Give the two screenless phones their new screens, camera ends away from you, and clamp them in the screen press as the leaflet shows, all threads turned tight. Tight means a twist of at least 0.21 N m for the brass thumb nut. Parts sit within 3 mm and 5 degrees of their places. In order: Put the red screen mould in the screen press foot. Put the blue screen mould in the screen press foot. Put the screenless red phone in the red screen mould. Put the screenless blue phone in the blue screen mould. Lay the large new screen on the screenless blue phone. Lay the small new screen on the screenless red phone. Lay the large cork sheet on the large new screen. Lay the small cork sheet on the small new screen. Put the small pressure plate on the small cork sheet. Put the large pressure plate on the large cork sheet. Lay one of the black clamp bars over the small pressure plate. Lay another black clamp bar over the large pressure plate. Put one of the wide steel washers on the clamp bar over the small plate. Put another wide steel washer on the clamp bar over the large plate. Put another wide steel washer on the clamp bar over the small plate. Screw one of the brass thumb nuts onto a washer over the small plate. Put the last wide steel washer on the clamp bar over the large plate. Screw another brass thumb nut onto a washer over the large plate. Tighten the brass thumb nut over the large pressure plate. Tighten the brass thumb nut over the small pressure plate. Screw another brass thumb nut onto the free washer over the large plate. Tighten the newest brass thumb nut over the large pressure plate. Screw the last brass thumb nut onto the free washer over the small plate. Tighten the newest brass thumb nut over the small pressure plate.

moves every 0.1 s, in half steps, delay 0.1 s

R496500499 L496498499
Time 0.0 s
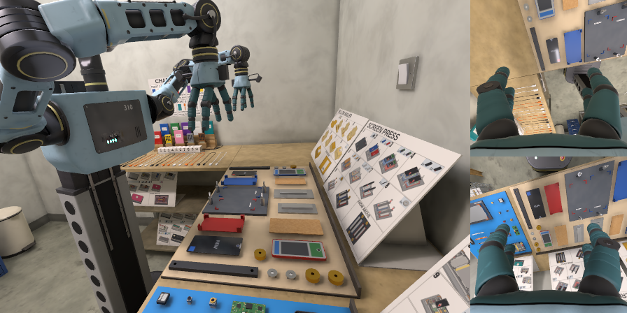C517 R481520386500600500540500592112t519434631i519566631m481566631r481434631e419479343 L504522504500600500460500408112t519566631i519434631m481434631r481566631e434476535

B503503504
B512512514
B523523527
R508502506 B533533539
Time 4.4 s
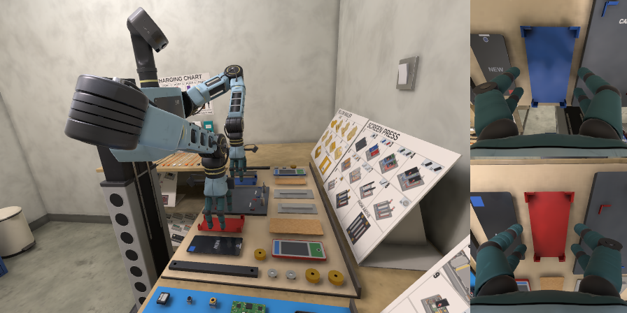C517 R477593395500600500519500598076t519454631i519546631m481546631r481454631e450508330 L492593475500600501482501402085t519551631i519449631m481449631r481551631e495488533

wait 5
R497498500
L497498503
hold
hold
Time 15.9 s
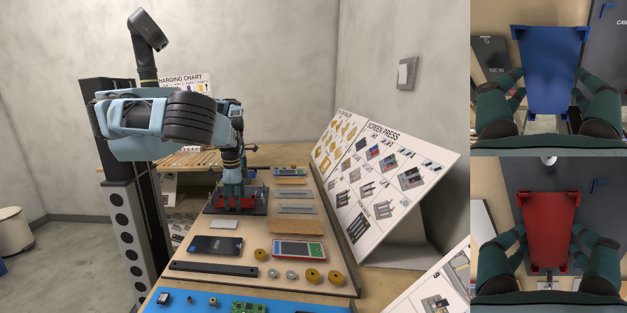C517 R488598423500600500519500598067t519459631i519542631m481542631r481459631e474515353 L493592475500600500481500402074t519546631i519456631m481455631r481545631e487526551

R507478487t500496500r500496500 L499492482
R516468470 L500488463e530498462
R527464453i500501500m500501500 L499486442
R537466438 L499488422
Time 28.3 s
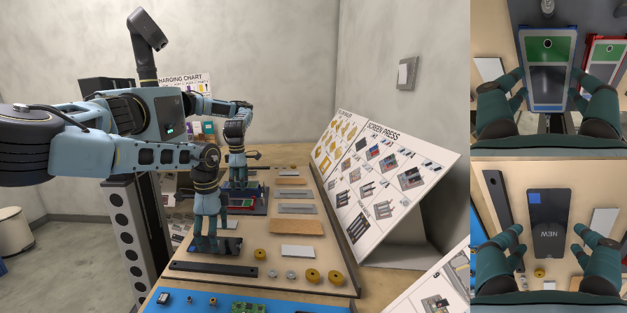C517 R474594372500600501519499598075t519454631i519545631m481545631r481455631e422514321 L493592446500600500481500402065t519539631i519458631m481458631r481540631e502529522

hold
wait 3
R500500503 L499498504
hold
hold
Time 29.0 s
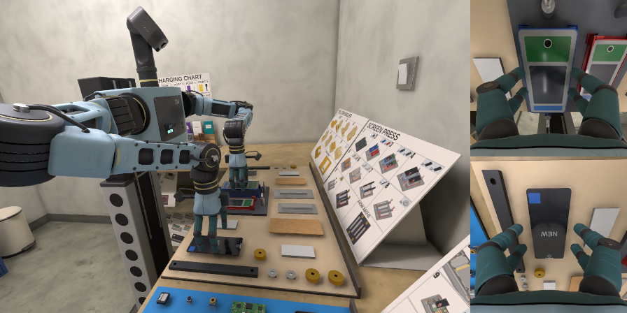C517 R474594372500600501519499598075t519454631i519545631m481545631r481455631e423514321 L493592447500600500481500402065t519539631i519458631m481458631r481540631e502530522

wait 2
R497504503 L499504501
R497512503 L499510501
R497522503 L497518500
R497528503 L497522500500502500500
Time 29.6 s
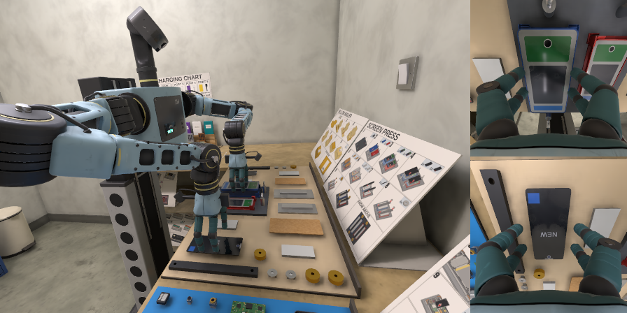C517 R474595372500600500519500598075t519454631i519545631m481545631r481455631e423514321 L493593447500600500481500402065t519539631i519458631m481458631r481540631e502530522

R497526503 L499520501
R499522501 L499516501
R499514501 L499512501
R499510501
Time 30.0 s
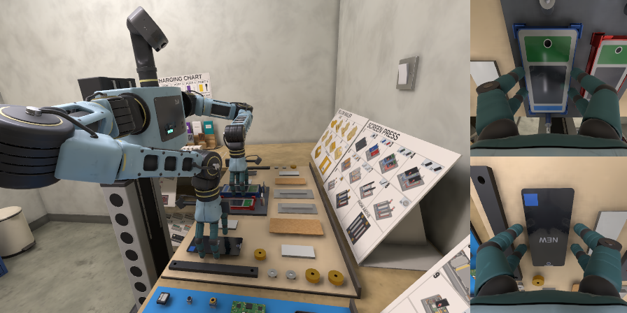C517 R474599373500600501519499598075t519454631i519545631m481545631r481455631e425515321 L493597447500600500480500402065t519539631i519458631m481458631r481540631e501532522

hold
hold
hold
Rt500505500i500495500m500495500r500505500 Lt500496500i500507500m500507500r500494500
R501500501 L499496501t500499500i500499500m500499500r500499500
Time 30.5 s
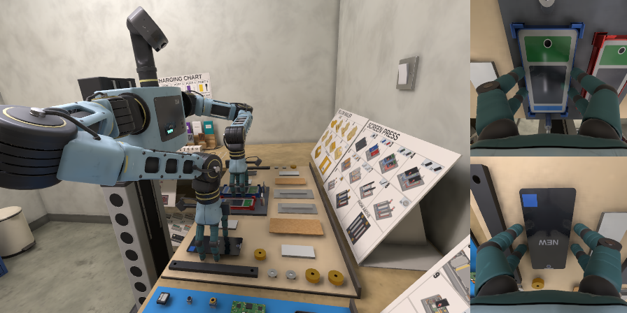C517 R474600373500600500519500598075t519454631i519545631m481545631r481455631e425515322 L493598447500600500480500402065t519539631i519458631m481458631r481540631e501532522

Rt500505500 L499490501t500502500i500498500m500498500r500502500
Rt500501500i500499500m500499500r500501500 L499480504t500504500i500496500m500496500r500504500
Rt500505500i500494500m500494500r500507500 L500474514t500508500i500494500m500494500r500507500
R499498501t500508499i500488499m500488499r500512499 L501472530i500496500m500496500
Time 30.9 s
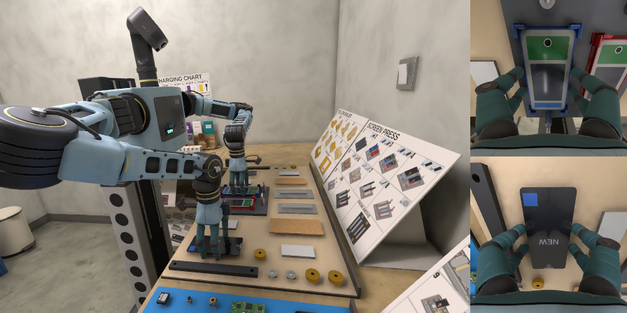C517 R474600372500600500519500598067t519459631i519541631m481541631r481458631e426515322 L493596447500600500480500402071t519542631i519455631m481455631r481542631e501531522

R499490501t500510500i500485499m500485499r500516499 L503478554t500504500i500499500m500498500r500504500
R499480504t500509499r500513499 L505482576t500501500
R501470513t500503500i500495500m500495500r500504500 L508490599
R504466527t500502500i500497500m500497500r500502500 L511494613
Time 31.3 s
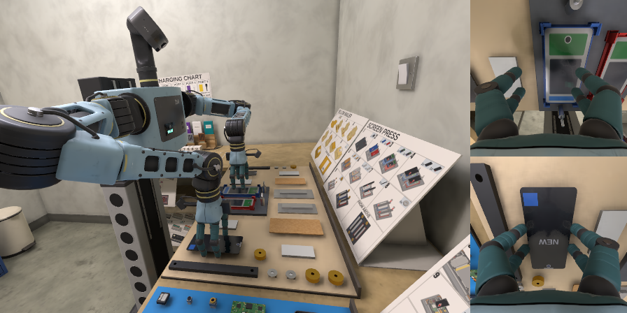C517 R475599373500600501519499598062t519461631i519539631m481539631r481461631e425515321 L494592456500600500480500402079t519548631i519453631m481452631r481547631e499529530

R510468547t500501500i500498500m500498500r500501500 L511498622
R515474567t500503500i500495500m500495500r500504500 L511502625501498501500
R519480585499500501500t500507500i500490499m500490499r500510500 L511504625
R522484599t500509500i500487499m500487499r500513500 L511506622
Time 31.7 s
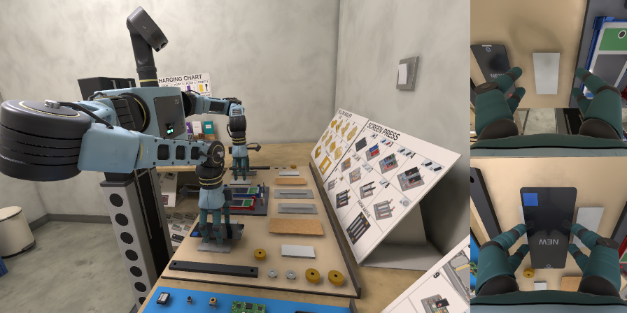C517 R477593383500600500519500598063t519460631i519540631m481539631r481460631e435513324 L496592479500600499481499402079t519548631i519453631m481452631r481547631e485524554

R524488606i500487499 L509506609
R523492609t500506499i500489499m500490499r500510499 L508506593
R525496610501500499500t500505499i500492499m500492499r500507499 L504506569
R525498610t500504500i500494500m500494500r500505500 L503504548
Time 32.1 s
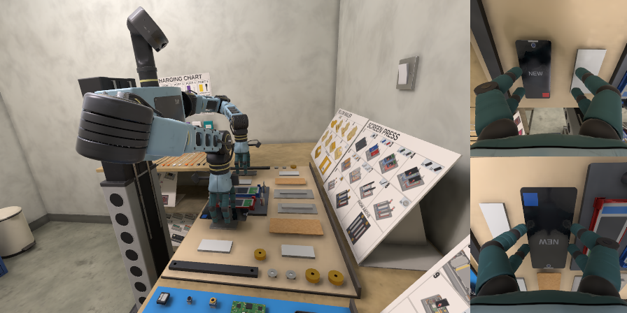C517 R481592401499600499519501598063t519461631i519540631m481539631r481460631e456514334 L498593496500600499481499402079t519548631i519453631m481452631r481547631e470520565

R525500608t500503500i500495500m500495500r500504500 L500502525
R525502608t500502500i500496500m500496500r500503500e583506587
R525502608t500504500i500493500m500494500r500505500
R525502608t500506500i500490499m500490499r500509499
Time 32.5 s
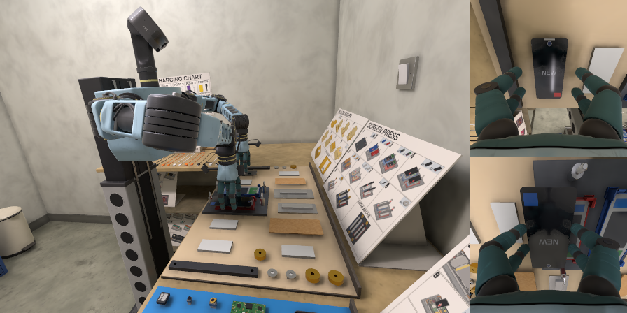C517 R486592420499600499519501598064t519460631i519540631m481540631r481460631e471515349 L498594500500600500481500402079t519548631i519453631m481452631r481547631e467520567

R526502606t500508500i500488499m500489499r500511499
R525504605
R522504593t500506499i500491499m500491499r500508499
R519504579t500504500i500493500m500493500r500506500
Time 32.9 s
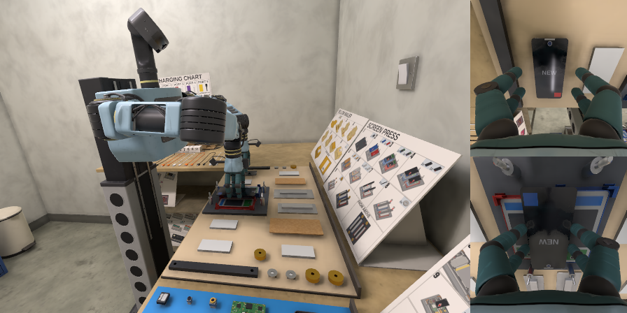C517 R490593438499600499519501598063t519461631i519540631m481539631r481460631e480518366 L498594500500600500481500402079t519548631i519453631m481452631r481547631e467520567

R515502558t500503500i500494500m500494500r500505500
R510502538i500495500m500496500r500504500
R504500521t500504500i500494500m500494500r500505500
R500500508t500507499i500490499m500490499r500509499
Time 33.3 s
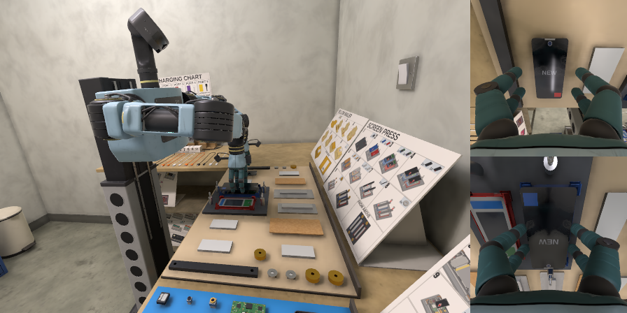C517 R493593447500600499519501598064t519460631i519540631m481540631r481460631e482520373 L498594500500600500481500402079t519548631i519453631m481452631r481547631e467520567

Rt500508499i500488499m500489499r500511499
hold
Rt500505500i500491500m500492500r500508500
Rt500503500i500494500m500494500r500505500
Rt500502500i500496500m500496500r500503500
R499500496t500502500i500496500m500497500r500502500
R497500494t500504500i500494500m500494500r500505500 L499500496
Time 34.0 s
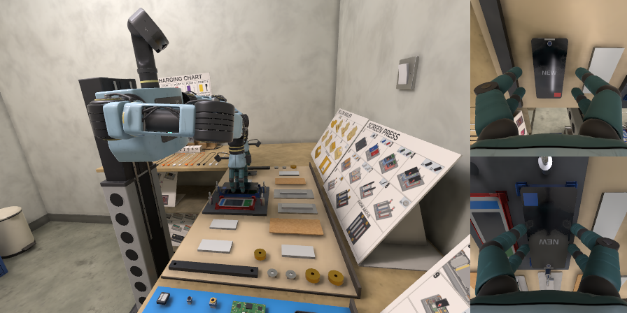C517 R493593447500600500519500598064t519461631i519540631m481540631r481460631e482520374 L498594500500600500481500402079t519548631i519453631m481452631r481547631e467520567

Rt500506500i500490499m500491499r500509499
Rt500508500i500488499m500488499r500511499
hold
Rt500506500i500491500m500491500r500508500
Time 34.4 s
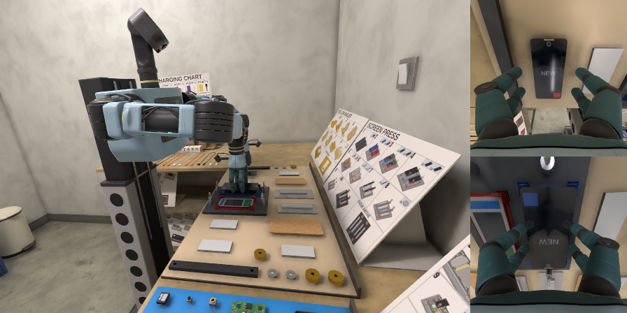C517 R493593447500600500519500598063t519461631i519540631m481539631r481460631e482520373 L498594499500600500481500402079t519548631i519453631m481452631r481547631e468520567

Rt500504500i500493500m500493500r500506500
R499500499t500503500i500495500m500495500r500504500 L499502499t500495500i500505500m500505500r500495500
R499504499 L499510499e506498497
R500508497t500505499i500491499m500492499r500507499 L499518499501500499500t500495500i500505500m500505500r500495500e510500493
R500510497500498500500t500507499i500489499m500489499r500510499 L499524499t500499500i500502500m500502500r500498500
R500512497i500488499r500511500 L499526499t500495500i500507500m500507500r500493500
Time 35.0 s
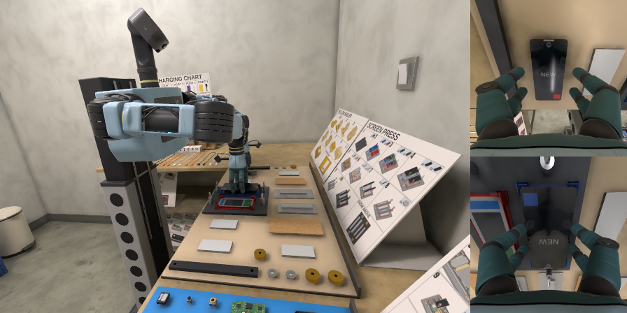C517 R493594447500600500519500598063t519461631i519540631m481539631r481460631e482520374 L498596499500600500481500402069t519543631i519457631m481457631r481543631e469520566

R499510499t500506500i500490499m500491499r500509500 L499524499t500499500i500501500m500501500r500499500
R497508500t500504500i500493499m500494499r500506500 L499518499t500496500i500506500m500506500r500494500
R497504500t500503501i500495500m500496500r500504500 L499512499t500501500i500499500m500499500r500501500
Rt500502500i500496500r500503500
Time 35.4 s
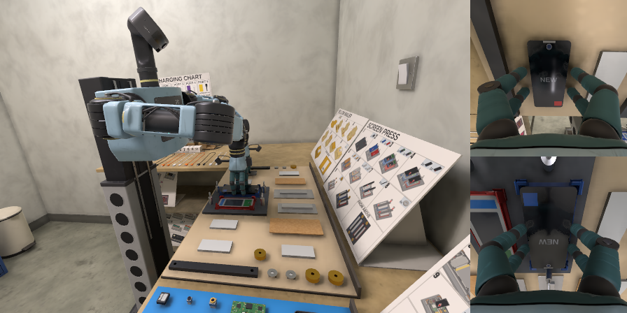C517 R493596447500600500518500598063t519461631i519539631m481539631r481460631e482521374 L498600499500600501481501402064t519540631i519460631m481460631r481539631e470521566

R499500499t500504500i500494500m500494500r500505500 Lt500501500m500498500
Rt500507499i500489499m500489499r500510499 Lm500499500
R499500499t500509499i500487499m500487499r500512499 Lr500502500
hold
Rt500506500i500490500m500491500r500509500 Lr500502500
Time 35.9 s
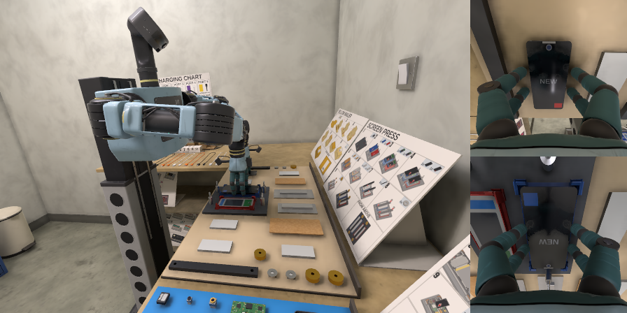C517 R493596447500600500518500598062t519461631i519540631m481539631r481460631e482521374 L498600499500600500481500402065t519541631i519460631m481460631r481540631e470521566

Rt500503500i500495500m500495500r500504500 Lt500495500i500505500m500505500r500495500
R499498499t500499500i500499500m500499500r500499500 L496500499
Rt500498500i500502500m500502500r500498500 Lt500495500i500505500m500505500
Rt500496500i500504500m500504500r500496500 Lt500498500r500497500
R497492497t500494500i500506500m500506500r500495500 Lt500495499i500508499m500508499r500492499
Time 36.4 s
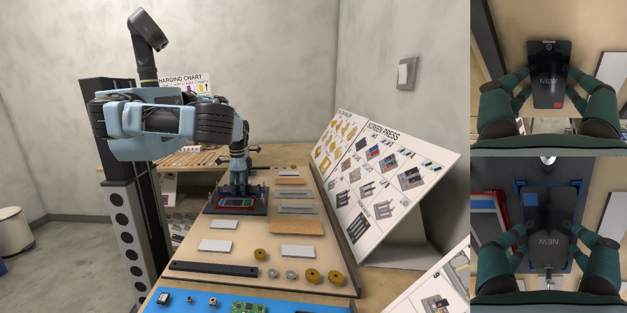C517 R493596447500600500518500598066t519459631i519541631m481541631r481459631e482521374 L498600499500600500481500402056t519536631i519464631m481464631r481537631e470521566

R497484494t500495500r500496500 Lt500491499i500513498m500513498r500486498
R496478487497500500500i500503500m500503500 L497496500t500490499i500514498m500514498r500485498
R493480479493500501500i500501500 L497486500r500487498
R493486470490500501500t500501500 L499474499t500495499i500508499m500508499r500493499
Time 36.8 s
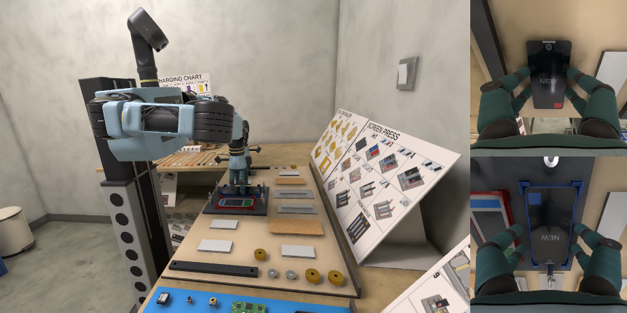C517 R493594446500600499518501598076t519454631i519546631m481545631r481455631e482520373 L498600499500600500481500402052t519534631i519466631m481466631r481534631e470521566

R492494466490500501500t500501500 L499466499t500500501i500502500m500501500r500499500
R492502466490500501500e499486490 L499464499i500501500
R493506473e499492493 L499466499t500497500i500505500m500504500r500496500
R494508483494500500500 L497474497t500493499i500510499m500510499r500490499
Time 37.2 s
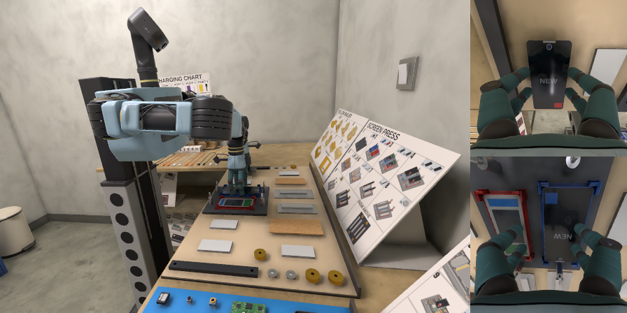C517 R492593440499600493518507598075t519455631i519546631m481545631r481455631e481518371 L498594499500600500481500402054t519535632i519465631m481465631r481535631e468520567

R497508492 L499484499t500491498i500513498m500513498r500487498
R500506494 Li500513498
R504502496 Lt500494499i500511499m500511499r500490499
R506500492 Lt500496499i500508499m500508499r500493499
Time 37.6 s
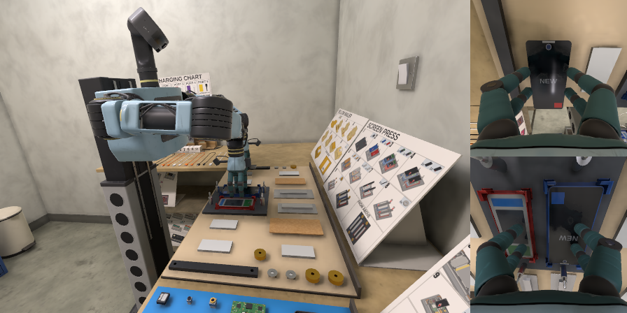C517 R492594439499600492518509598075t519455631i519546631m481545631r481455631e481518371 L498592499500600500481501402052t519534631i519465631m481466631r481534631e468519567

R506500486 Lt500497499i500506499m500506499r500495499
R501500484i500499500 Lt500497500m500505500r500495500
R494500483 Lm500506499
R489500486 Lt500494500i500510499m500509499r500491499
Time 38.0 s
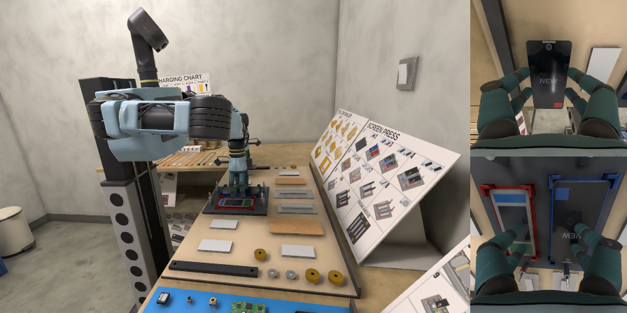C517 R493594437499600492518508598076t519455631i519546631m481546631r481455631e481518369 L498592499500600500481501402053t519535631i519465631m481465631r481535631e468519567

R484500490 Lt500492499i500512498m500512498r500488498
R483500497
R484500504 Lt500493499i500511498m500510498r500490498
R487500510 Lt500495499i500509499m500508499r500492499
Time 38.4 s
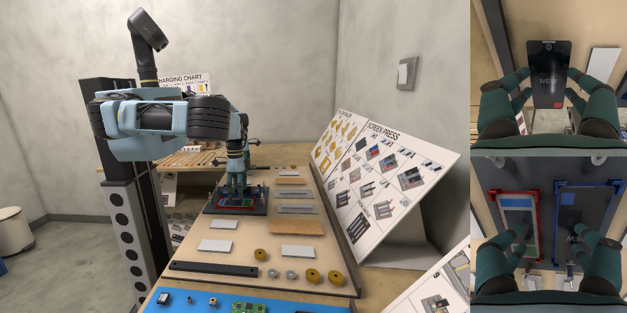C517 R491594435499600492518508598075t519455631i519546631m481546631r481455631e480518367 L498592499500600500481501402052t519534631i519466631m481466631r481534631e468519567

R493500513 Lt500496499i500507499m500507499r500493499
R500500514 Lt500497500i500506500m500506500r500494500
R506500511 Lt500496500
R508500509 Lt500495500i500508499m500508499r500492499
